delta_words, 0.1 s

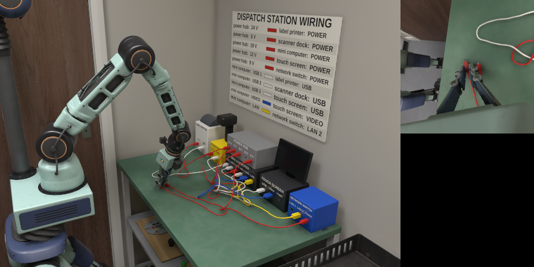R -158 706 1305, -32 91 27, 65 1 76, 11. Base. Camera 730, 0 35 94, 100 -1 0

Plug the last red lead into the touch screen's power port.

R up 12 tipaway 0 close 11 B500500500
